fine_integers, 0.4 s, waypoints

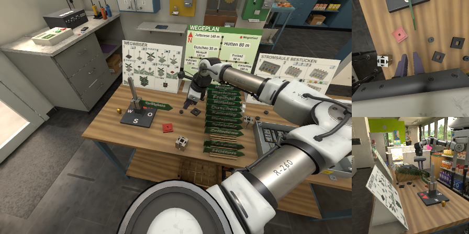R 729 -59 986, 8 33 -94, 97 -23 1, 15. Base. Camera 247 -1 1463, 65 -1 -76, -2 -100 0
72905,-5897,98559,-22785,-18043,-4031,1524,0,0,0

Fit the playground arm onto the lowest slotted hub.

67317,-20860,94476,-22167,-18733,-3824,1524,-1,0,0
